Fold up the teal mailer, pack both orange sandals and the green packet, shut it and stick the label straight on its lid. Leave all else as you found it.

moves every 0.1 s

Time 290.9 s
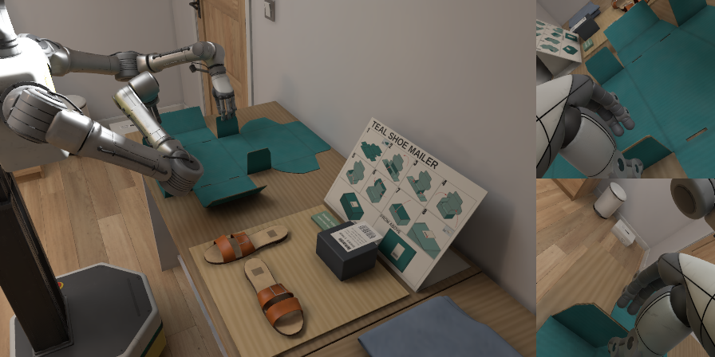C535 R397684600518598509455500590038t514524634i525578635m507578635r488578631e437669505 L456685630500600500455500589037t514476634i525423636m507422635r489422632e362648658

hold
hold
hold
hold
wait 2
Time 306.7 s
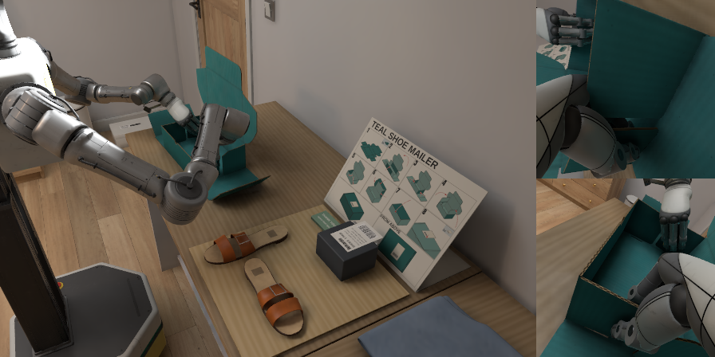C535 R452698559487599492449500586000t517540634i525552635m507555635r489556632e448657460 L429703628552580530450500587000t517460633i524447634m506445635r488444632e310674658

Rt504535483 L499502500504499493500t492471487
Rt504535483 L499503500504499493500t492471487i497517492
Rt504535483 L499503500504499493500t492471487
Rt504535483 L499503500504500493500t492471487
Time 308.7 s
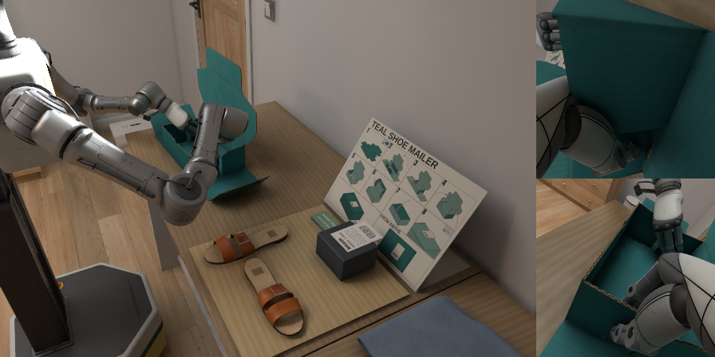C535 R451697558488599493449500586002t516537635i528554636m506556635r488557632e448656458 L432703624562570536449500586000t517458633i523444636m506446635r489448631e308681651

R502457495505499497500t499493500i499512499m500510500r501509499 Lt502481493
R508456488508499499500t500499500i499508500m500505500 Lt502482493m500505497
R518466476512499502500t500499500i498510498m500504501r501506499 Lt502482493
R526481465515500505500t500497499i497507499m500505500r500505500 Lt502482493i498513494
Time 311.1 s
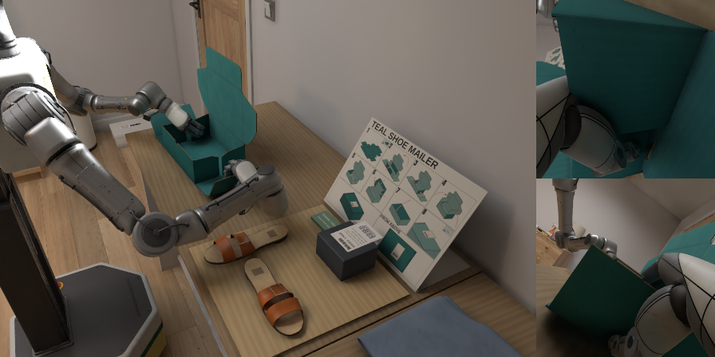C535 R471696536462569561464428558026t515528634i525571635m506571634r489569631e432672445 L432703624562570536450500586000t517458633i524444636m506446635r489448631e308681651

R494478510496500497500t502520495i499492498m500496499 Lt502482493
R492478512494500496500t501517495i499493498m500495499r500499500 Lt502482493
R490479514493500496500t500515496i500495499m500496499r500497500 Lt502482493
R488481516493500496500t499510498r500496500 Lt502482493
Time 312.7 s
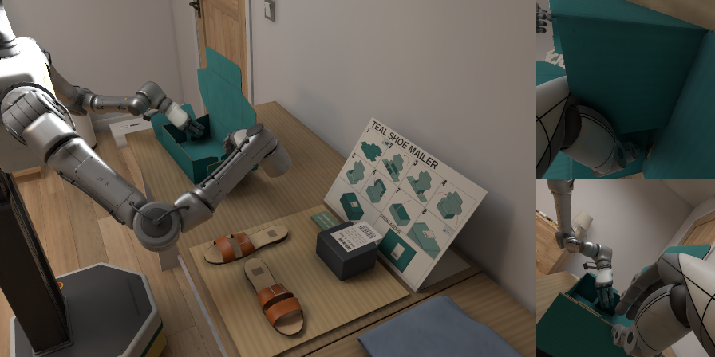C535 R474671531467577554459436565017t516536632i524567633m506571633r489571631e437659436 L432703624562570536450500586000t517458633i524444635m506446635r489448631e308681651

R526514458504499503500t497482502i501517502m500514502r500513500e501496498 Lt502482493
R523524464503499502500t497484501i501515501m500513501r500512500e503498503 Lt502482493
R518535472t498486500i500513500m500512500r500512500 Lt502482493
R509541486t498488500i500512500m500511500r500512500 Lt502482493
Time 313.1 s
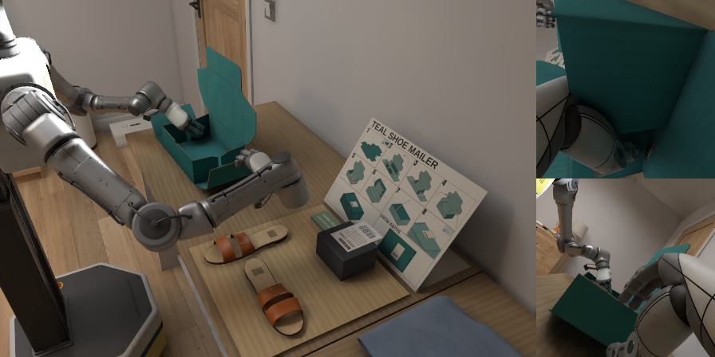C535 R484681515464573559461431561056t513515634i525588635m506588635r489588631e437660437 L432703624562570536450500586000t517458633i524444635m506446635r489448631e308681651

R498541502498500500500i500507500r500508500 L499509501t502482493
R494531509497500499500r500504500 Lt502482493
R496515506 Lt502482493
R498503502t500499500 Lt502482493
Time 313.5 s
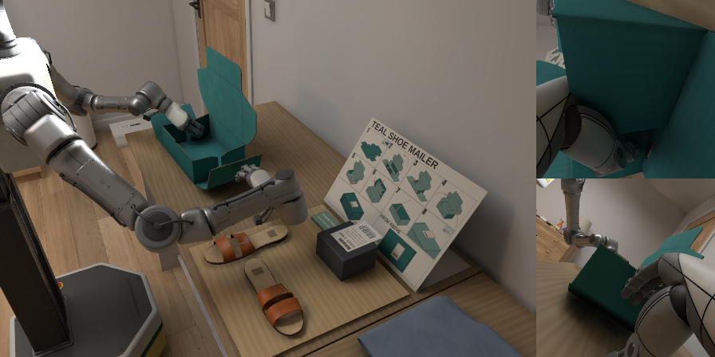C535 R483694516464574557461433563071t512508634i525595635m506595635r489595631e436664440 L432703624562570536450500586000t517458633i524444635m506446635r489448631e308681651

Lt502482493
Lt502482493
R494502508 Lt503472488i497519492m500507496r500504498
R485508522 Lt504467483i496522489m500509495
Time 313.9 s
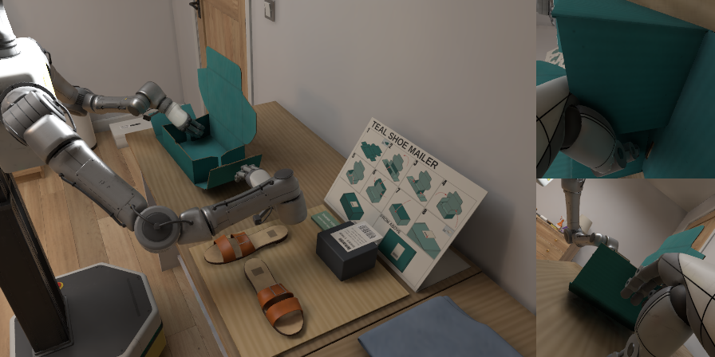C535 R483694517465574557461433563072t511507634i525595635m506595635r489595631e436665440 L432703624562570536450500586000t517458633i524444636m506446635r489448631e308681651

R479511531501501501500e492514505 Lt504466483r500505498
R479509532504501502500e492515507 Lt504466482
R481506529505500503500 Lt504466483
R483503527505500503500 Lt504466483
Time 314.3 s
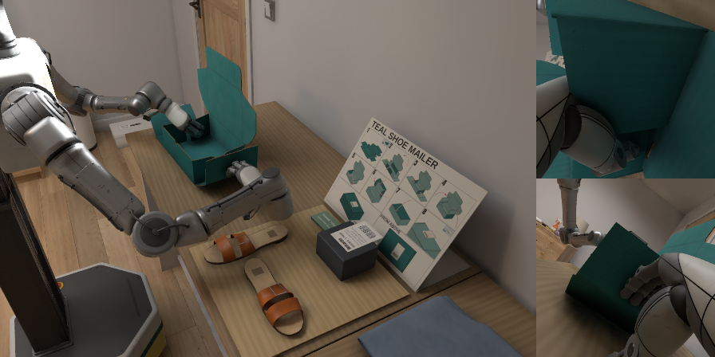C535 R474698530463571560463429560072t511507634i525595635m506595635r489595631e432671443 L432703624562570537449500586000t517458633i525444636m508446635r488448631e308681651

R485501525504500502500 Lt504466483
R485501523503500501500 Lt504466483
R487498520502500501500 Lt504466483
R489495517 Lt504466483
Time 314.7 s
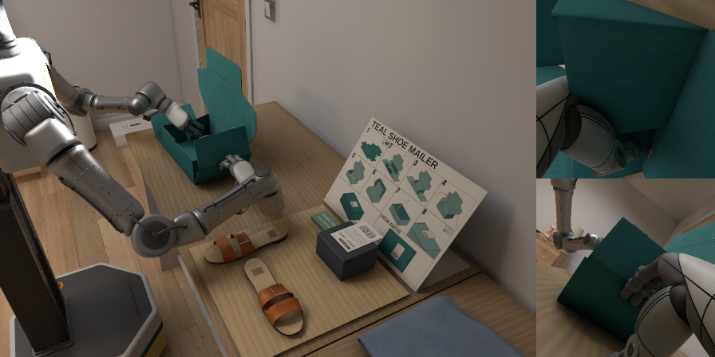C535 R468698540461567563465426557071t511507634i525595635m507595635r489595631e430676447 L432703624562570536450500586000t517458633i525444636m508446635r488448631e308681651

R492490513501500501500 Lt504466483
R494484509503500502500 Lt504466483
R494479509504500502500e501499500 Lt504466483
R492478511504500502500m500502500e501498500 Lt504466483
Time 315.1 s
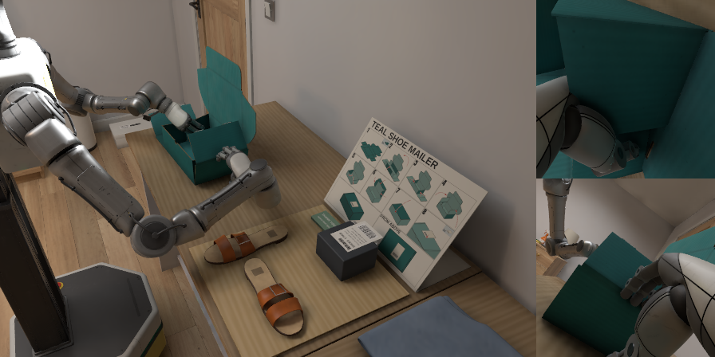C535 R465692544459563566467423554071t511507634i525593635m506594635r489595631e430676447 L432703624562570536450500586000t517458633i525444636m508446635r488448631e308681651

R491479514 Lt504466483
R489482517500500500500 Lt504466483
R488485519498500499500 Lt504466483
R488488519496500498500 Lt504466483
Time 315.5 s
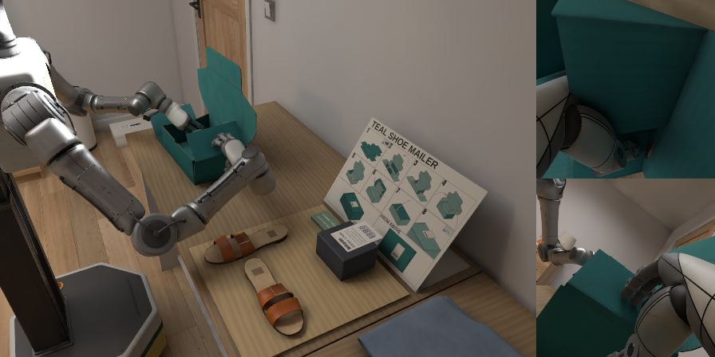C535 R461684551459563566467422554071t511507634i525595635m506595635r489595631e430676448 L432703624562570537449500586000t517458633i525444636m508446635r488448631e308681651

R489490518496500497500 Lt504466483
R489492518496500497500 Lt504466483
R488495519496501498500 Lt504466483
R488497519496501498500 Lt504466483
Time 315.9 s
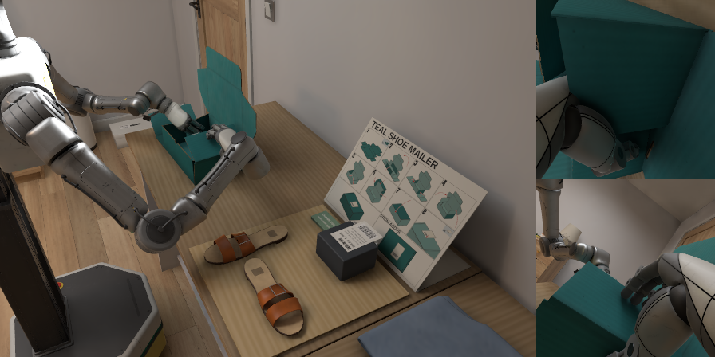C535 R457681559462569562464427559072t511507634i525595635m506595635r489595631e432674450 L432703624562570537449500586000t517458633i525444636m508446635r488448631e308681651

R490499516494500496500t500502500i500499500m500499500r500499500 Lt504466483
R494502510490500493500t500505500i500497500r500497500e512486500 Lt504466483
R496504505488500492500t500509500i500495500m500497500r500494500e514483498 Lt504466483
R497505504489500493500t500507500e512485499 Lt504466483
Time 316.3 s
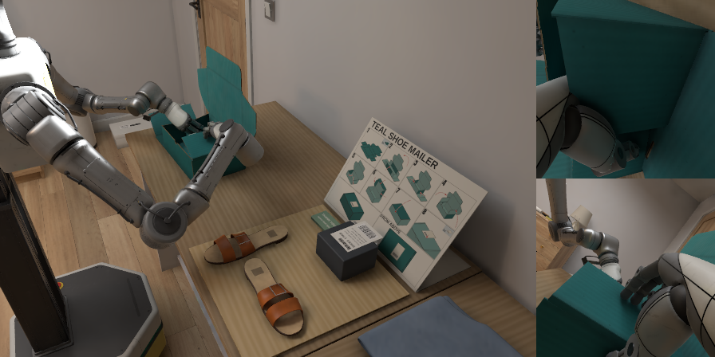C535 R454682563468579552459439568068t512509634i525592635m506595635r489592631e437669450 L432703624562570537449500586000t517458633i525444636m508446635r488448631e308681651

R497505504490500494500t500508500i500495500m500496500r500495500 Lt504466483
R497505504490500494500t500507500r500496500 Lt504466483
R497507504489500493500t500506500 Lt504466483
R496511505486500492500t500505500 L499508500502500496500t504466483
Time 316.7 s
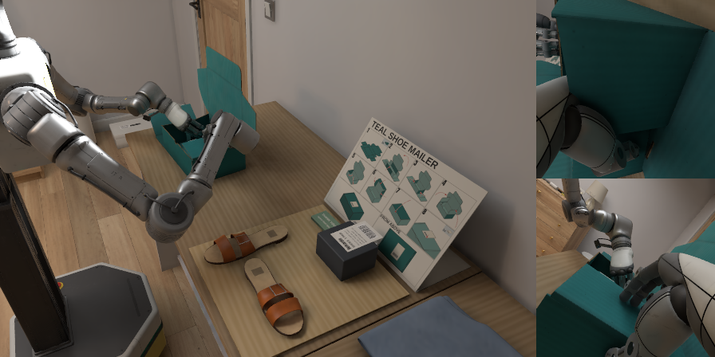C535 R454684564475588540454453575061t512513634i525589635m506592635r489587631e441663451 L432703624562570536450500586000t517458633i525444636m508446635r488448631e308681651

R496513505485500491500t500505500 L499507500502500497500t504466483
R497514504486500491500t500504500 L500506500501500497500t504466483
R498515502488500492500t500507500i500496500m500496500 Lt504466483
R499515500490500494500t500507500r500497500 L499505500500500498500t504466483
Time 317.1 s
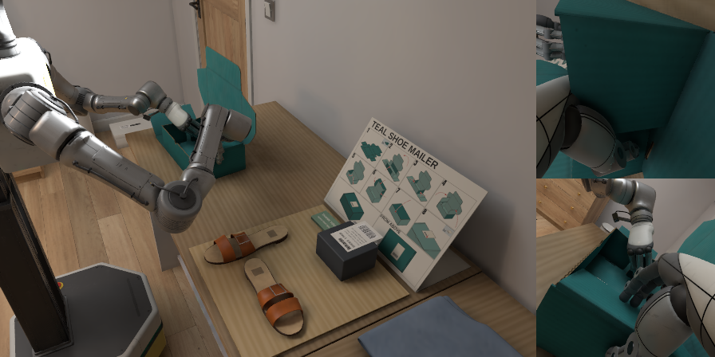C535 R454690564488598519449478583058t513514634i525586635m506590635r489586631e446658454 L432703624561570536449500586000t517458633i525444636m508446635r488448631e308681651

R500514499492500495500t500507500m500496500r500496500 L499504500500500499500t504466483
R500513499493500496500t500507499i500497500m500497500r500495500 L499503500500500500500t504466483
R500512498494500496500t500506499i500496500m500497500r500496500 L499502500t504466483
R500511498496500497500t500505499i500495500m500497500r500497500 L499502500500500499500t504466483
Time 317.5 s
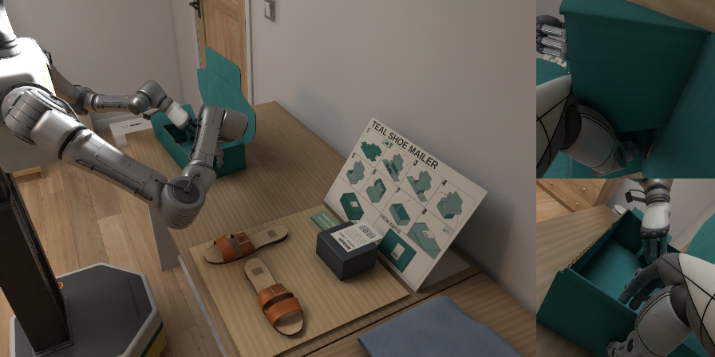C535 R454696563495600508448490585048t514520634i525583635m506585635r489581631e447657457 L431703624560571536449499586000t517458633i525444636m508446635r488448631e308681652

R500509497t499505500i500495500m500497500r500497500 Lt504466483
R501509496501500501500t499506500i500495500m500497500r500497500 Lt504466483
R502508496503500502500t499507500i500495500m500496500r500497500 Lt504466483
R502507496504500502500t499508499i500494500m500496500r500497500 Lt504466483r501506497
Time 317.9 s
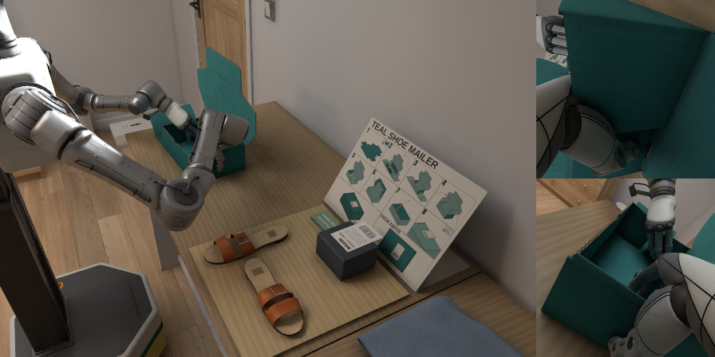C535 R455699562494599509448489585038t514525634i525578635m506582635r489578631e446659456 L431703624560571536449500586000t517458633i525445636m508446635r488448631e308681652

R502506496505500502500t499509498i499493499m500495499r500496500 Lt504466482
R502504495505500503500t499509498i499492499m500495499r500496500 Lt504466482
R502505495506500504500t498509498i499491498m500495499r500497499 Lt504466483r500505497
R503505495507500504500t498509498i499490498r500496499 Lt504466483
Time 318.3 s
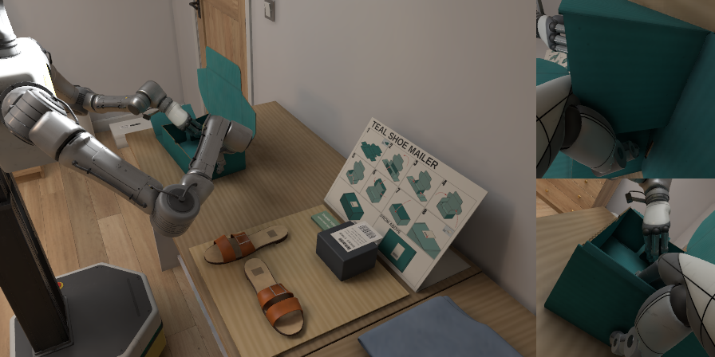C535 R456701561490598517449480584029t515531633i525575635m506577635r489576632e443661453 L431703624560571536449500586000t517458633i525445636m508446635r489448631e308681652

R503506494506500503500t497509498i499489498m500496499r500496499 Lt504466483
R503508495503500502500t497509498i499488497m500495499 Lt504466482
R502510496t496508498i499487497m500495499r500495499 Lt504466482r500505498
R501511497t496508498i499488497m500495499 Lt504466482
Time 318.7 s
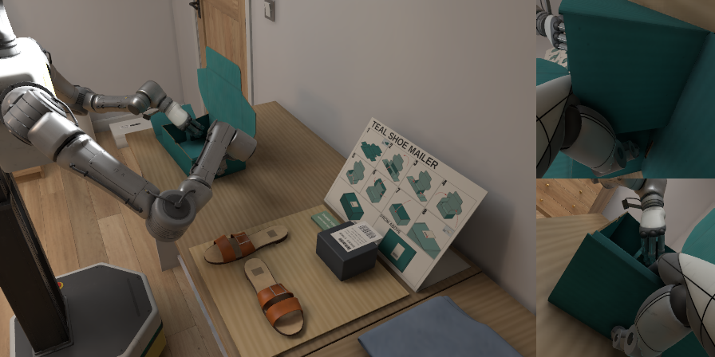C535 R456703560486596523450474582020t516536632i525572634m506573634r489573631e441664451 L431703624560571536449500586000t517458633i525445636m508446635r489448631e308681652

R500512498t495508497i499488497m500496499r500496499 Lt504466482
R500511499t495509497i499488497m500496499r500496499 Lt504466483
R500512499t494510497 Lt504466483
R500513499t500514496i499491498m500497500r500499500 Lt504466482
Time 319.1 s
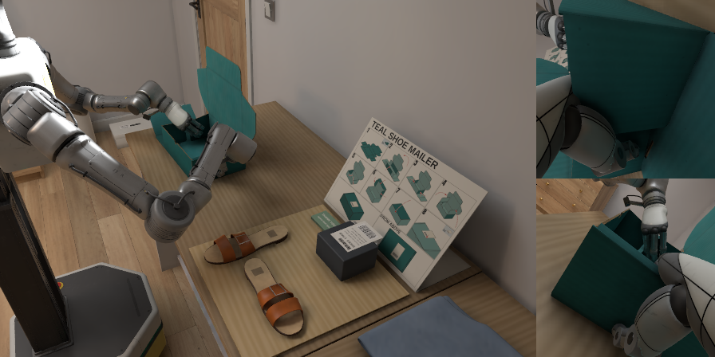C535 R457705560487597523450474582013t517538631i524567633m506569633r489569630e441664451 L431703624560571536449500586000t517458633i525445636m508446635r489448631e308681652

R500511498t501515496i499491498m500497500 Lt504466482
R499507499t501516495i499490498m500497500r500499500 Lt504466482
R499504499t501517494i499488497m500496499 Lt504466482
R499502499t501519493i499487496m500495499 Lt504466482
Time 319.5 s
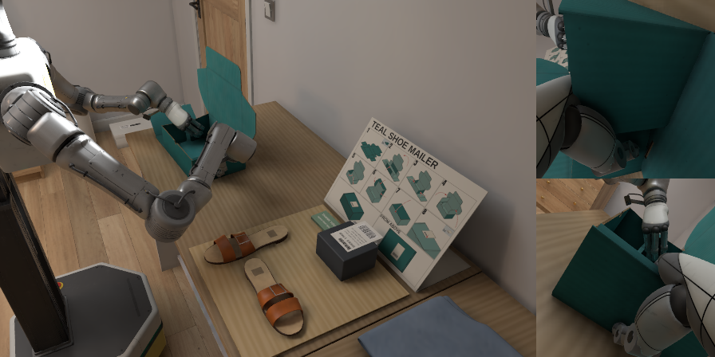C535 R457704559487597521450475583010t517540631i525566634m506567633r489568630e441664451 L431703624560571536449500586000t517458633i525445636m508446635r489448631e308681652

R499501499t501520492i498487495r500499500 Lt504466482
Rt502522491i498486495m500495498 Lt504466482
R499501500t502523491i498485495m500494498r500499500 Lt504466482
Rt502524490r500498500 Lt504466482
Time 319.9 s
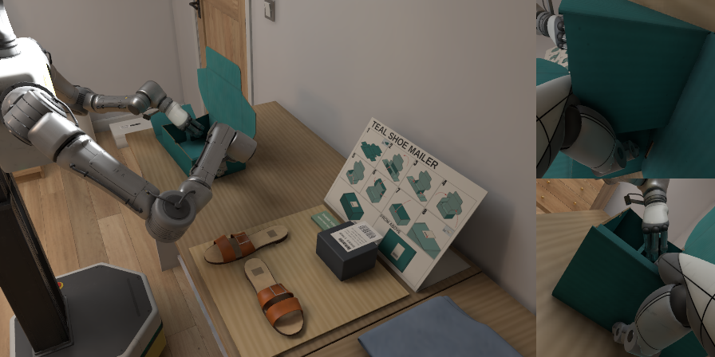C535 R457704559487597521450475583008t517541631i525564634m507566633r489568630e441664451 L431703624560571536449500586000t517458633i525445636m508446635r489448631e308681652

Rt502525489i498485494 Lt504466482
Rt502526488i498484494m499494498r500498500 Lt504466482
Rt503527488r500498500 Lt505466482
R498505500t502523490i498487495m499496498 Lt505466482
